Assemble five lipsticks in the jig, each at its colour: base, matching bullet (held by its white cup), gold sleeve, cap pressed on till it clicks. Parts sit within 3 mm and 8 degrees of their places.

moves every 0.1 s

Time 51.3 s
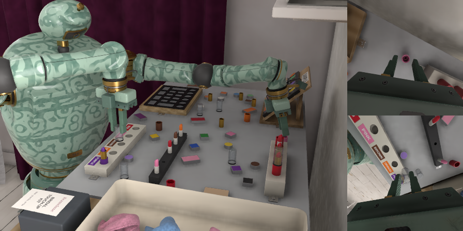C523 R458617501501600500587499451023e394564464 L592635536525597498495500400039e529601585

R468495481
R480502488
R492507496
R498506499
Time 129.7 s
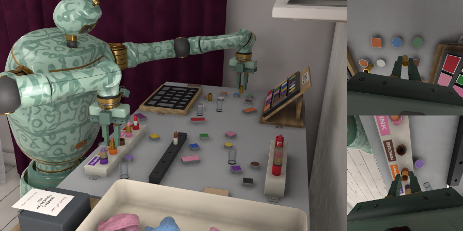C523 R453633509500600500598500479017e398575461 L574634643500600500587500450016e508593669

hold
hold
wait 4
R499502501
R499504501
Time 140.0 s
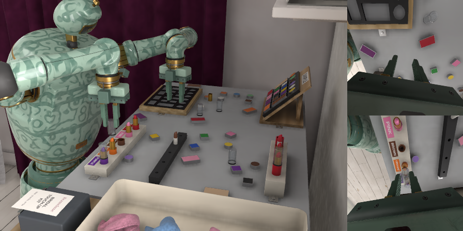C523 R453618509500600500598500479023e397567463 L503624583500600499586500449040e513580654

L540505531501499500500
L539505531
L537508530
R500500500 L532510526
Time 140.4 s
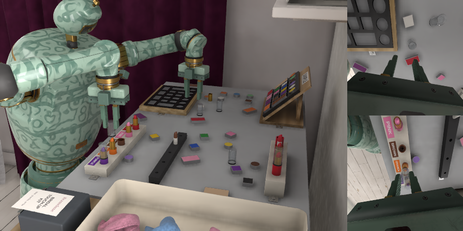C523 R453618510500600500598500479023e397567463 L520627596499600499587500450040e509585666

L521512517
L509511507
L502506502
hold
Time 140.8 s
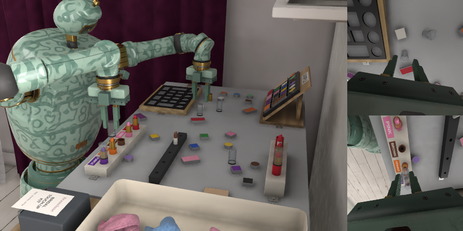C523 R453619509500600500598500479023e397567463 L526631601499600500587500450040e508588670

hold
hold
hold
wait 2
R499500501 L499503499
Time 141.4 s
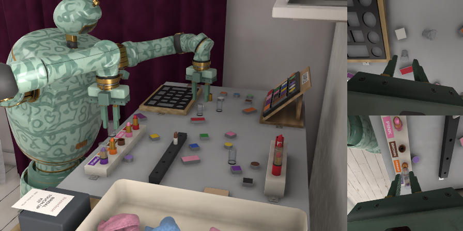C523 R453619510500600500598500479023e397567463 L526631601500600500587500450040e508588669

R499502501 L498507498
R499504501 L498510499500501500500
R499505500 L499513500
R499505500 L499513500
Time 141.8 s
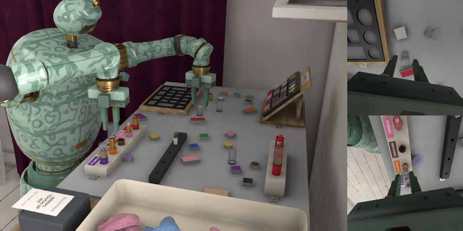C523 R453620510500600500598500478023e397568463 L525636600500600500586500450040e508590669

R499505500 L499511500
R499505500 L500507501
R499505501 L500503501500500500460
R500505501
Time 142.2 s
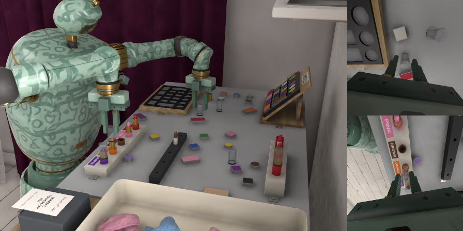C523 R453623510500600500598500479023e397570462 L525639601500600500586500450023e508592670

R500504500
R499502500
hold
hold
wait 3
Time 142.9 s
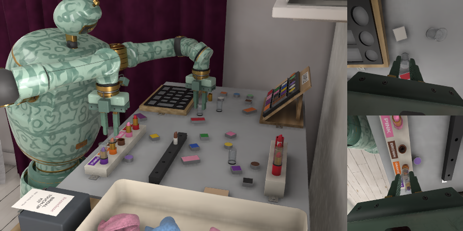C523 R453624510500600500598500479023e397570462 L525639600500600500586500450023e508592670

R500507500 L499499500
R500515500 L499497500
R499516500 L499493500
R499514500 L500488500
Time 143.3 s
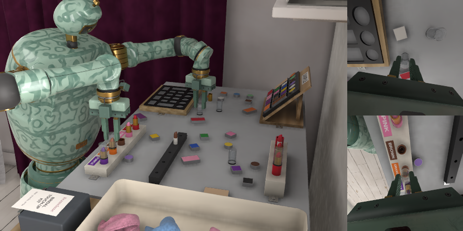C523 R453629510500600500598500478023e398573462 L525638600500600500586500450023e508591670

R499511500 L499485500
R499513500 L500485500
R499514500 L501489500
L501493499
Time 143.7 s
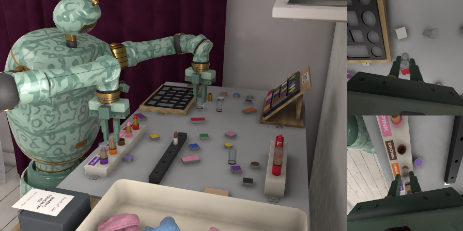C523 R453629510500600500598500478023e398573461 L525632601500600500586500450023e508589669

L500497499
R499513500
R499508500
R499503500500500500511
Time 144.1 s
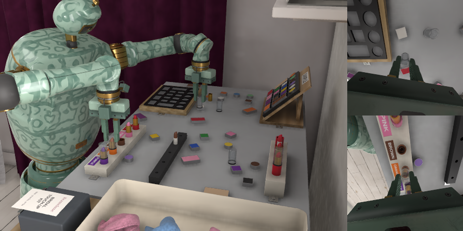C523 R453629510500600500598500478023e398573461 L525631601500600500586500450023e508589669

R499500500
R500497500
hold
hold
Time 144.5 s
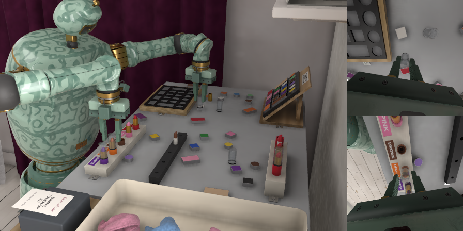C523 R453629509500600500598500478034e398573461 L525631601500600500586500450023e508589669

L500500500
hold
hold
R499492501 L495495499
R500483501500500500495 L488489496
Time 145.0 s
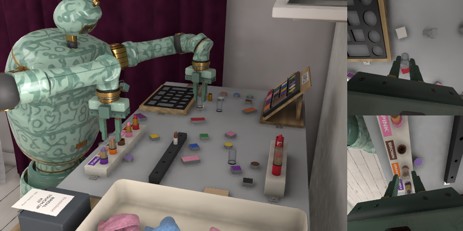C523 R453628510500600500598500478034e398572462 L524630600500600500586500450023e508588669

R505474503500499500500 L475486492
R513471505500497500500 L463487487
R529480511500495500500 L457489485
R544491516500494500500 L453490482
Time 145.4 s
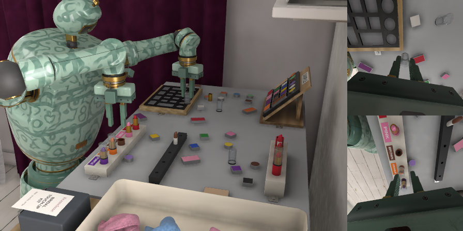C523 R460617512500600500598500483029e403566466 L510625595501600500586500449023e509583666

R550501518500493500500 L454491480
R551507518500492500500 L456491477
R551509519500492499500 L457490473
R552510519500492499500 L459490469499499501500
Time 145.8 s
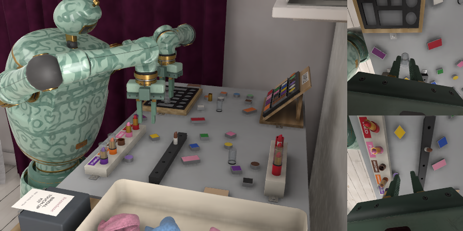C523 R482619520499600500600501494029e422566480 L491621585501600501586500449023e512575652

R549512517500493499500 L462491466
R543515515499495499500 L466491463499500500500
R529516510499496498500 L468491460
R514514505500498498500 L470492458
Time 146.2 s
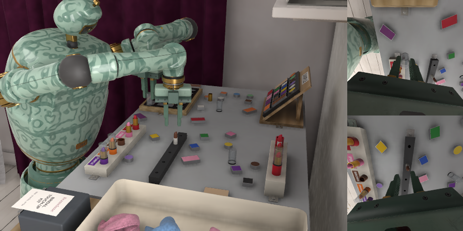C523 R500625527499600500600501503029e435570494 L476617570501600501587500450023e512566630

R504508501 L473495459
L476499463
L484505477
L493508490
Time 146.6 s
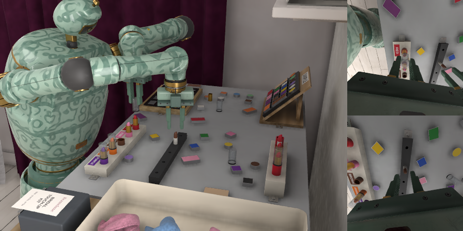C523 R501627527500600500600500503029e436572494 L466617555500600501586500450023e508562613

L498506496
hold
hold
hold
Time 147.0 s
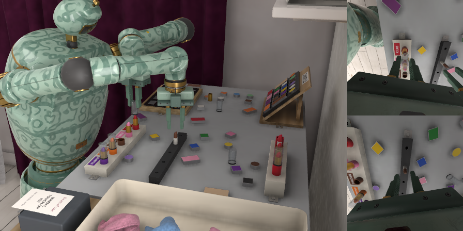C523 R501627527500600500600500503029e436572494 L466618554500600500587500450023e508564612

hold
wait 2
R500504501 L499500502
R499509502 L499502503
R499515501 L500504502
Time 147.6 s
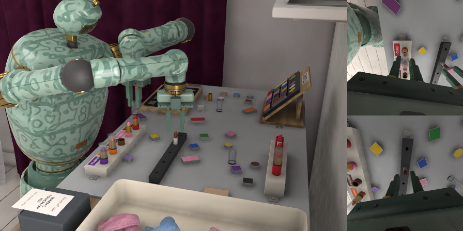C523 R501630528500600500600500503029e436573494 L466619555500600500587500450023e508564612

R499519500 L500504501
R500519500 L499505501
R500516501 L499506501
R499510501 L499505500
